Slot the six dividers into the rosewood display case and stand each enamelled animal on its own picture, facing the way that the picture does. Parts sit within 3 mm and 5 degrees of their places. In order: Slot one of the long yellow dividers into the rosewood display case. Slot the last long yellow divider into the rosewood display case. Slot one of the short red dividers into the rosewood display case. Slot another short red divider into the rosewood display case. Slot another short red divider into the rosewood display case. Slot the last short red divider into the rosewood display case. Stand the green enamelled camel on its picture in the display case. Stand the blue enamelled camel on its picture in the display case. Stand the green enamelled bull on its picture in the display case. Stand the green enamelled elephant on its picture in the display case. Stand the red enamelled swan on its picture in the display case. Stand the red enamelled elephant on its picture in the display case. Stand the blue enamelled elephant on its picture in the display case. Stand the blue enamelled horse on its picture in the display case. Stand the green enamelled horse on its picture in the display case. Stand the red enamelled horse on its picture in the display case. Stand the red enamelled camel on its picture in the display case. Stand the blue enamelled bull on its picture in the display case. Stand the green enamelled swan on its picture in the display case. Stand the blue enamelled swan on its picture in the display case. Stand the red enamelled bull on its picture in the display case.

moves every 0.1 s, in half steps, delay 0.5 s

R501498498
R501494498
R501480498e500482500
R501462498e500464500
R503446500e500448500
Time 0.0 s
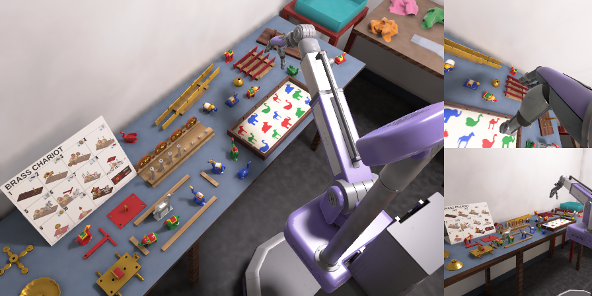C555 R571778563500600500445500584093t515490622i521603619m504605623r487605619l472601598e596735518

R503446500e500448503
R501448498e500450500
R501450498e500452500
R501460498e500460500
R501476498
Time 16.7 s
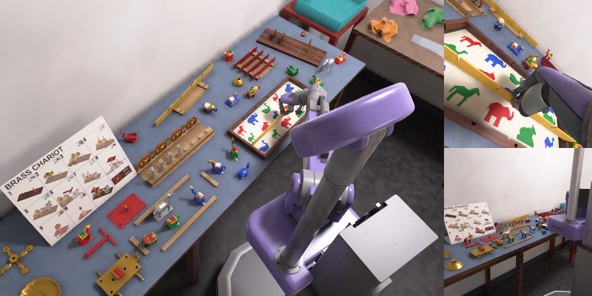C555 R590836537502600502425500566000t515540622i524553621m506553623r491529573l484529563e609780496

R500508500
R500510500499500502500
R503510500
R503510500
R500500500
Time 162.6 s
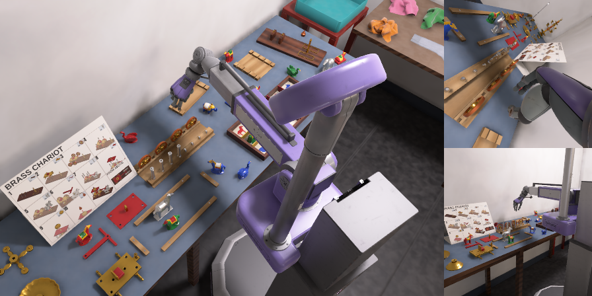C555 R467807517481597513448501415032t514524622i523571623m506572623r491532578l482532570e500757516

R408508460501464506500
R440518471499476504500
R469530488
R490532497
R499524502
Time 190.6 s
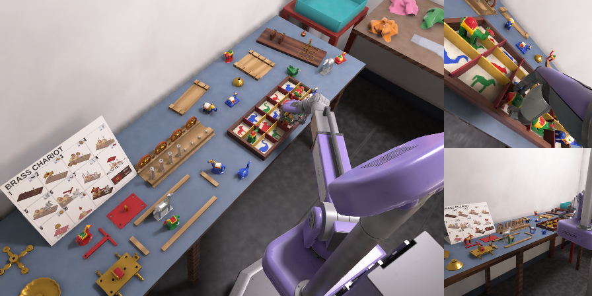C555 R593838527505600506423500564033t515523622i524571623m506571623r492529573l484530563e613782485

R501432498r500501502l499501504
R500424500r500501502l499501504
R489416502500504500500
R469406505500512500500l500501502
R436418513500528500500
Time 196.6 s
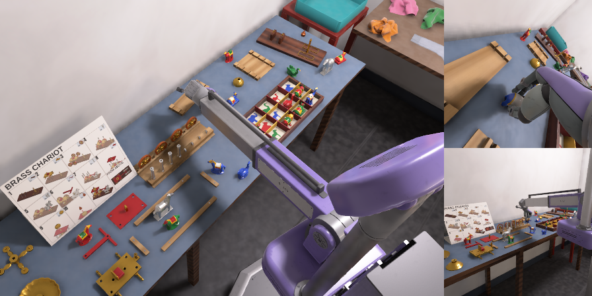C555 R500840547505600497549500587025t515525622i524565623m506567623r492531575l482531567e502785502

hold
hold
hold
hold
hold
hold
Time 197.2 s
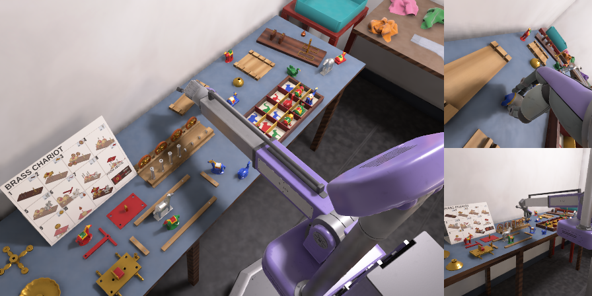C555 R500840547505600497549500587025t515525622i524564623m506566623r492529572l484530562e502785502

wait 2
R503484500
R503470500
R503450500
R501436498
R501424498
R504414498500498500500
R515398496500490500500
R534388490500478500500
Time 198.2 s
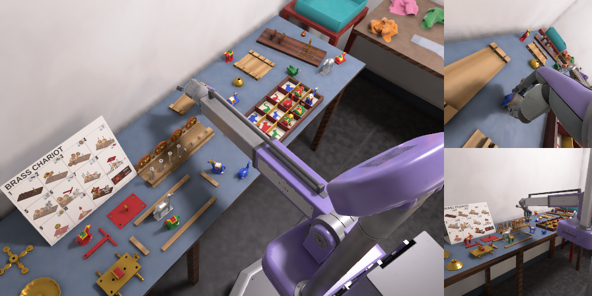C555 R500836547505600497549500587025t515525622i524564623m506566623r492529572l484530562e503780502

R570402479500454500500
R601430470500430500500
R623462464500416500500
R630482461499410502500
R630492461499410502500
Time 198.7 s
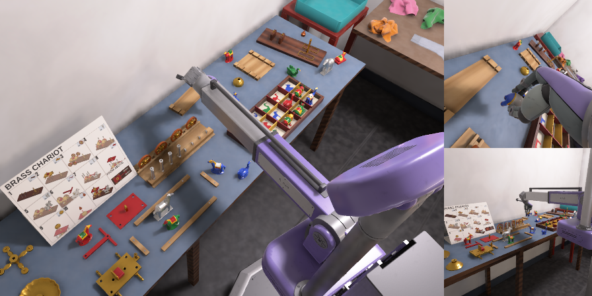C555 R502815547505600497545500589025t515525622i524564623m506566623r492529572l484530562e507760500

R623496464500414500500
R610498469500424500500
R594502472500434500500
R570516479500452500500
R548532485498466499500
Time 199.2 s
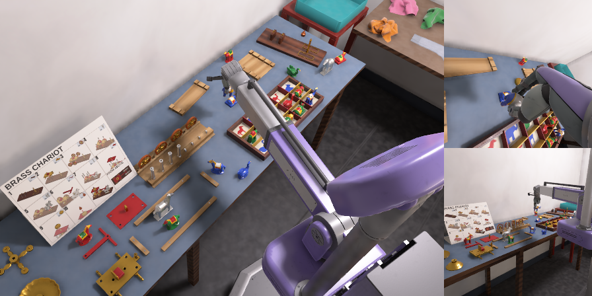C555 R529802539505600500482501598025t515525622i524564623m506566623r492529572l484530562e550752488

R525544493498482499500
R510546497
R501544498
R501538498
R500526500
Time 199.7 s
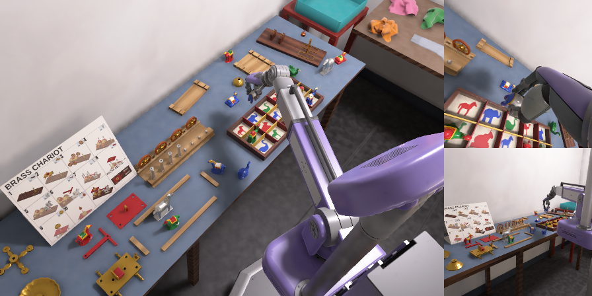C555 R552804532504600504432500574025t515525622i524564623m506566623r492529572l484530562e578755488

R500512500
hold
hold
hold
hold
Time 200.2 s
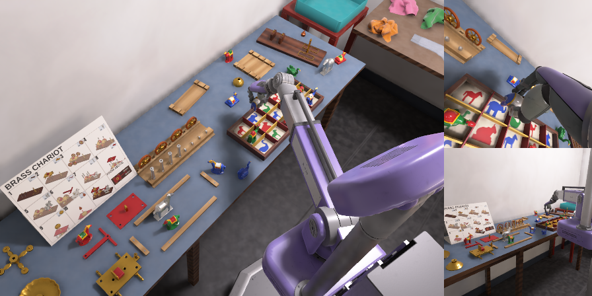C555 R554814531505600503429501570025t515525622i524564623m506566623r492529572l484530562e579762488

hold
R500498497
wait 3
R501510498
R501526498
R501548498500498500500
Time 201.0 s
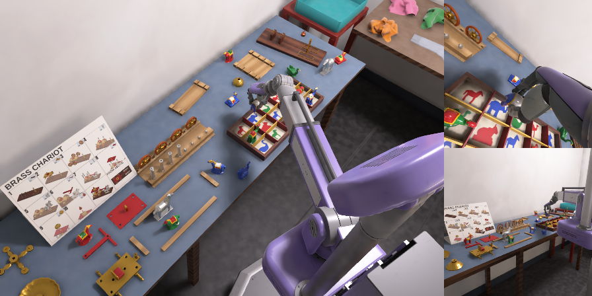C555 R554816531505600503429501570025t515525622i524564623m506566623r492529572l484530562e579764488

R501566498
R501574498
R501568498
R501550498
R501532498
R501518498
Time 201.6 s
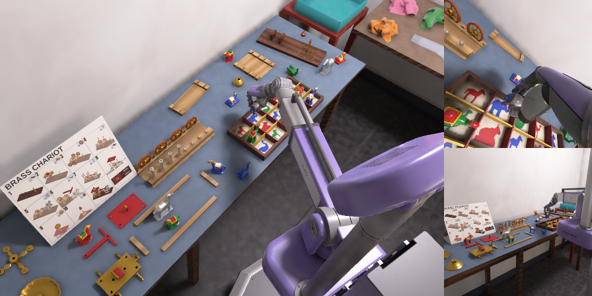C555 R554821531505600503428501570025t515525622i524564623m506566623r492529572l484530562e579768488

R501508498
hold
hold
Rt500506499i500497500m500497499r500500499l500500501
Rt500501500i500501500m500501500r500500501l501500500
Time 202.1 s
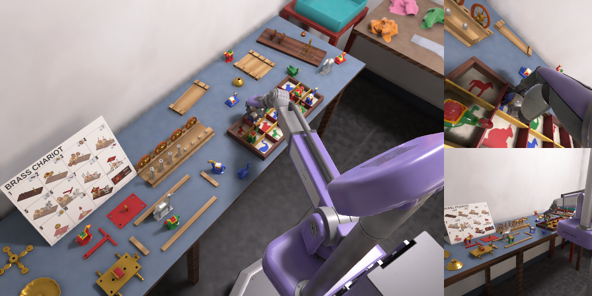C555 R554837531505600503428501569025t515525622i524564623m506566623r492529572l484530562e579782489

Rt500499500r499500500l501500500
Rm500501500r500500499l501500500
R501500498t500499500i500501500m500501500r500500499l499500500
R502500497t500499500i500502500l499500500
Rt501496500i500504500m500503500l500500501
Rl501500500
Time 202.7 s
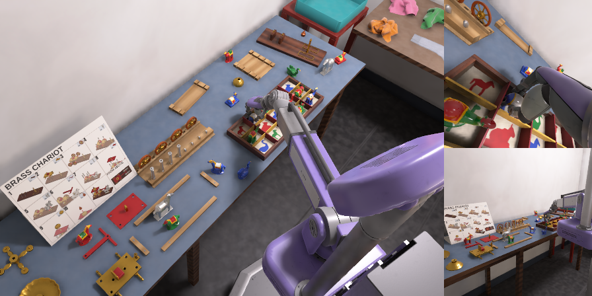C555 R554838531505600503428501569027t515524622i524565623m506568623r492529572l484530562e579782489

R501498498t501496500
hold
Rt500496500
R501490498
R501476498t500495500
R503456500
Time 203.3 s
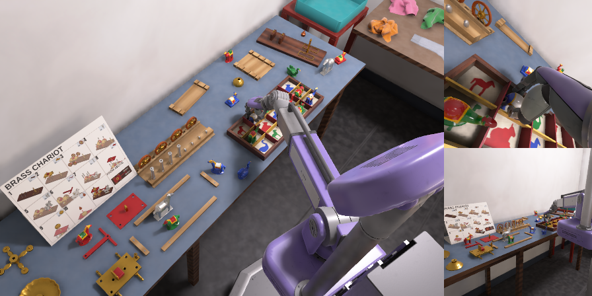C555 R554838531505600503428501569033t515522622i524569623m506571623r492530572l484529562e579782488

R503438500t500501500i500502500m500501500r500501502l499501504
R501424498t500505500r500501503
R501414498t500506500m500500499
R492410484500486500500r499501503l500501503
R478408459500462500500r499501503
R460426429503436500500l500501503
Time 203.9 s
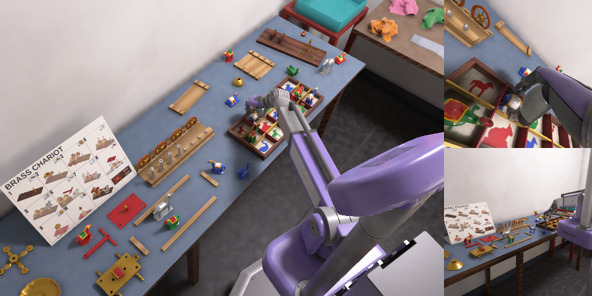C555 R554832531505600503428501569038t515518622i524570623m506571623r492530572l484529562e579776488

R448458405504414498500r500500501
R441486390506400499500l500501502
R439496386504394501500l500501502
R439498386503394502500
R438500388502396504500l500501502
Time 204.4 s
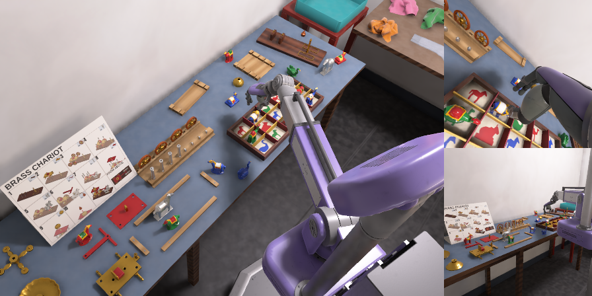C555 R551811526505600505418501557033t515524622i524572623m506571623r491531577l483531567e578758485

R438500388502396504500
R440500389502396504500
R442500393502398504500
R444502400499404504500
R450504412498416503500
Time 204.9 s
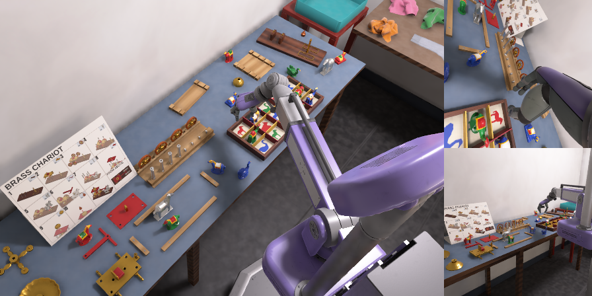C555 R536807499498599512403501474033t515524622i524572623m506571622r491531578l482532570e568756479

R461508427498430503500
R473520448498452503500
R486536472499474502500
R495538489499490502500
R500526497
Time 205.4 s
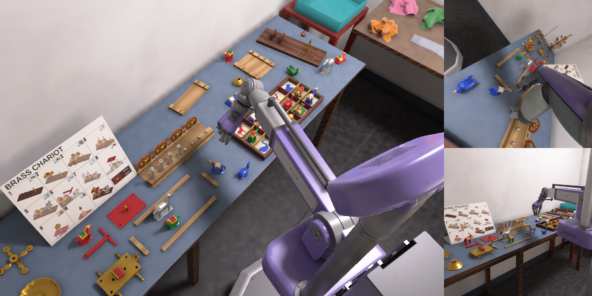C555 R521807472486599508457501410033t515524622i524572623m506571622r491531578l482532570e546757472

hold
R503502500
hold
hold
hold
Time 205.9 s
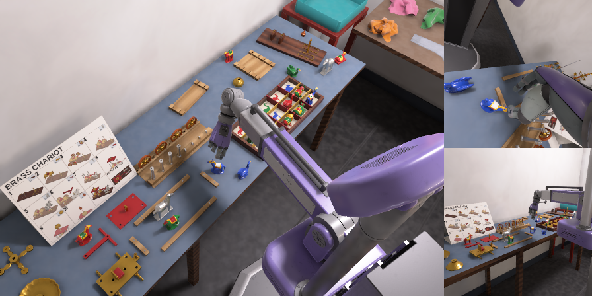C555 R515814463483598503485500401033t515524622i524572623m506571622r491531578l482532570e538763469

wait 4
R503510502t500498500i500501499m500502500
R503526502500502500500
R503544502i500501500
R503558500
R503566500
R503566500
R503556500
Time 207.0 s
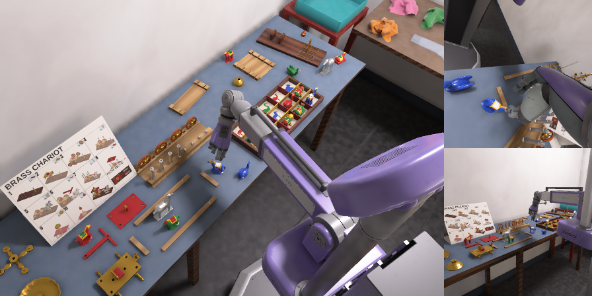C555 R516816463483598502485500401034t515523622i524572623m506572623r491531578l482532570e538765469

R501544498
R501526498
R501512498
hold
hold
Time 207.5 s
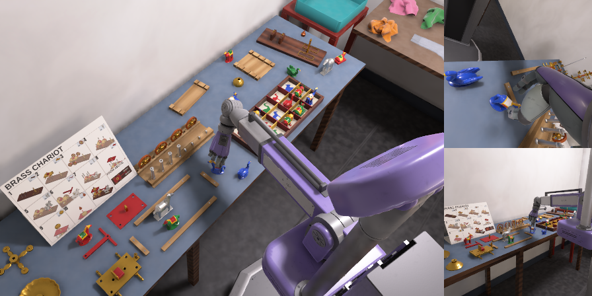C555 R516830464483599502484500401036t515522622i524573623m506573623r491531578l482532570e538776469

R502498501
hold
hold
R501502498t500504500i500495500m500497500
R501506498t500505500i500494500m500496500
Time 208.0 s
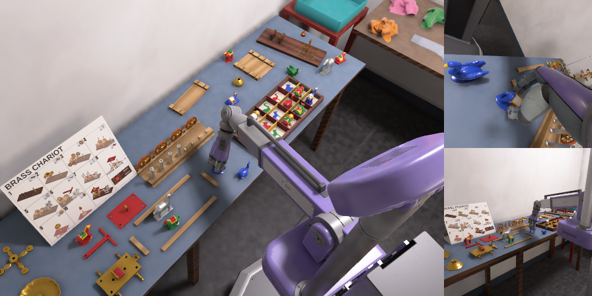C555 R516837464483598503484500401036t515522622i524573623m506573623r491531578l482532570e538782469

R501504498500498500500t500505500i500493500m500496500
R502500501t500504500i500494499m500496500
Rt500504500i500493499m500496500
Rt500504500m500496500
Rt500499500i500501500m500496500
Ri499502500m500496500
Rm500496500
Rt501507499i499498500m500499500
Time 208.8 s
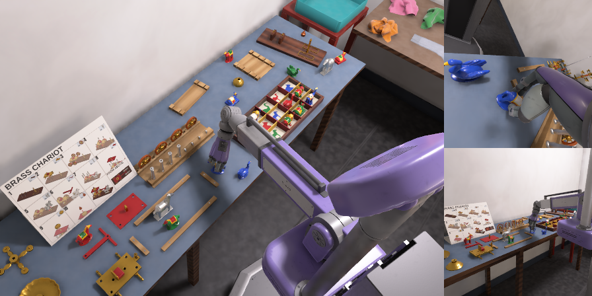C555 R516838464483599502485500401024t515527622i524564623m506568623r491531579l482532570e538782470

Rt501514496i499494499m500497498r500499496l501500498
Rt502520494i499491498m500493497l501499496
Ri499491498m499491496r500499496l502499496
Ri499490498r500499496l502499496
Rm499491496r500499496l501500496
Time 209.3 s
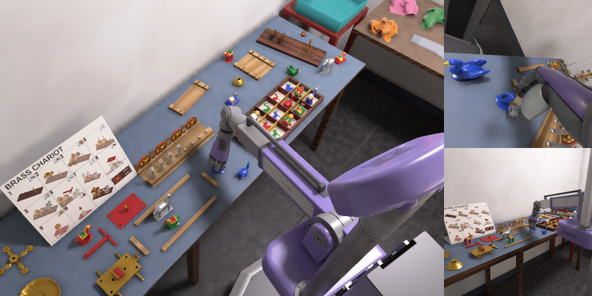C555 R516838464483599502485500401023t515526622i524565623m506563623r491531579l482532570e538782470

Rl502499499
hold
Rm500492497l501499501
hold
Rt501518494
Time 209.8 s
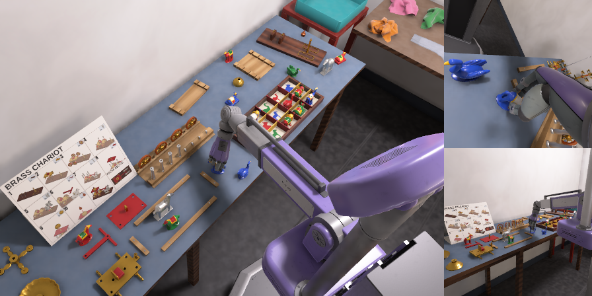C555 R516838464483599502485500401018t515530622i524564623m506563622r491530574l484531564e538782470

hold
hold
hold
hold
hold
R501486498
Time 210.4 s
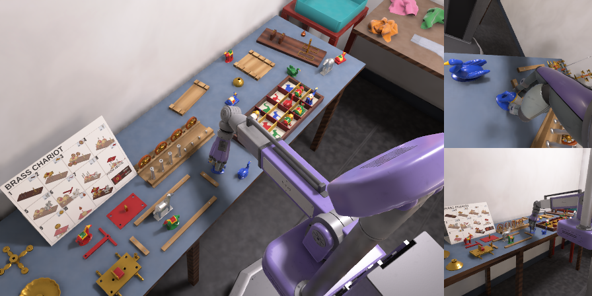C555 R516838464483599502485500401018t515530622i524563623m506563622r492530573l484530563e538782470

R501470498
R501448498
R503434500
R503422500
R503412502500502500500
R512396511500510500500
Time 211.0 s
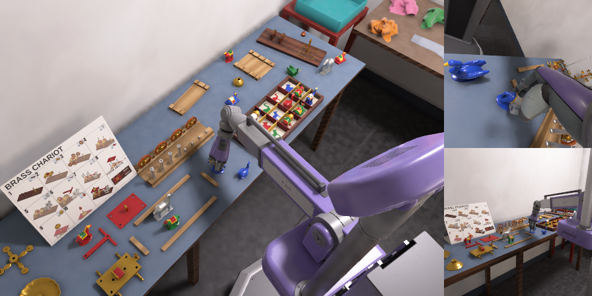C555 R516835464483599503485500401018t514530622i524563623m506563622r492530573l484530563e538780469

R526388526500524500500
R552406555500546500500
R574436581500568500500
R590466598500582500500
R592486602500586500500
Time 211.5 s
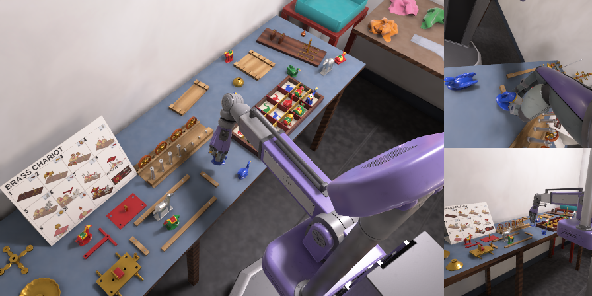C555 R516815464483599503482500402018t514530622i524563623m506563622r492530573l484530563e539763469

R595496604500590500500
R593500603500588500500
R592500604502588501500
R592500604503588500500
R592500604503590500500
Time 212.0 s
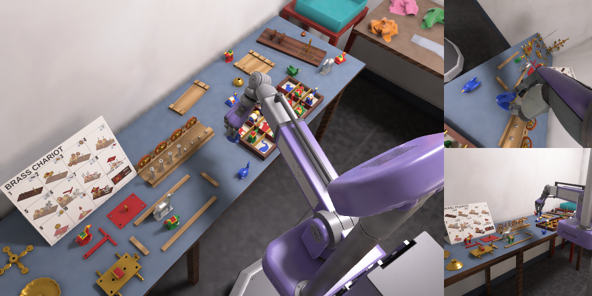C555 R534800484487599511432500427018t514530622i524563623m506563622r492530573l484530563e565751478

R592500604501590498500
R591500603501586498500
R587500601504582498500
R578500589504576498500
R568502577503566500500
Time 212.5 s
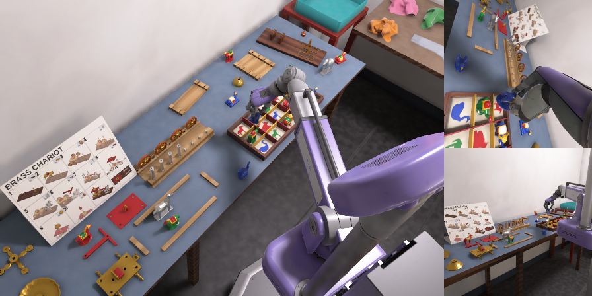C555 R557800511498599516400499495018t514530622i524563623m506563622r492530573l484530563e589751483

R550516557503548500500
R535532540501534498500
R517544520501518498500
R507546508
R503546500
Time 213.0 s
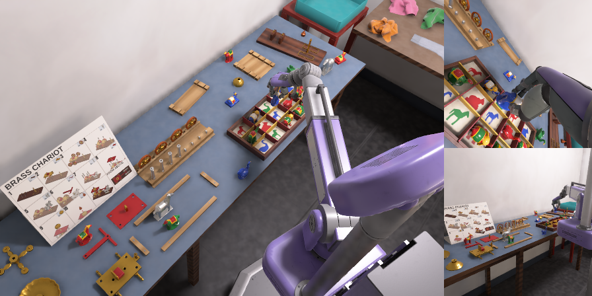C555 R578800534509599513419500559018t514530622i524563623m506563622r492530573l484530563e599751489

R501538498
R500526497
R500512497
R501504498
hold
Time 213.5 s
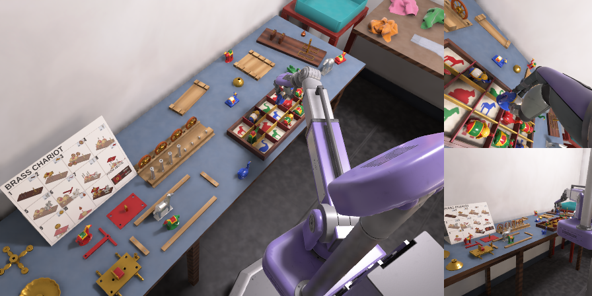C555 R582809540511599512429500570018t514530622i524563623m506563622r492530573l484530563e600758492

hold
hold
R501510498500502500500
R501524498
R498548499
